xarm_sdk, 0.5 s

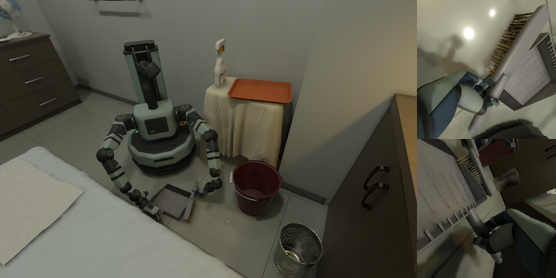R 591 -90 44, 28 7 -96, 51 84 21, 16, tips 16 22 104, 17 50 106, 5 50 105, -10 50 102. L 488 163 73, -50 -85 -18, -14 -13 98, 16, tips 14 -23 104, 16 -52 105, 2 -50 105, -9 -49 101. Camera 1292 123 1191, -75 15 -64, 23 97 -5
right.set_servo_cartesian([591.3, -89.7, 43.7, 167.9, 11.5, 146.2])
right.set_gripper_position(166)
right.move_thumb(15.6, 21.6, 104.1)
right.move_index(17.2, 50.1, 105.8)
right.move_middle(4.9, 49.7, 105.2)
right.move_ring(-10.2, 49.7, 101.6)
left.set_servo_cartesian([487.9, 162.8, 72.6, 100.3, -2.9, -31.3])
left.set_gripper_position(165)
left.move_thumb(13.6, -22.7, 103.9)
left.move_index(16.5, -51.9, 105.3)
left.move_middle(2.2, -50.1, 104.9)
left.move_ring(-9.4, -49.1, 101.0)

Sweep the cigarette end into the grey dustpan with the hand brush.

right.set_servo_cartesian([591.5, -89.4, 43.9, 167.6, 11.6, 146.2])
right.set_gripper_position(13)
right.move_thumb(16.6, 59.6, 85.1)
right.move_index(16.4, 23.1, 91.8)
right.move_middle(4.4, 37.4, 99.1)
right.move_ring(-10.4, 46.4, 100.3)
left.set_servo_cartesian([488.5, 162.8, 68.5, 100.4, -3.3, -31.2])
left.set_gripper_position(10)
left.move_thumb(11.4, -32.7, 100.9)
left.move_index(16.5, -44.8, 103.3)
left.move_middle(3.2, -47.1, 103.9)
left.move_ring(-9.4, -48.1, 101.0)
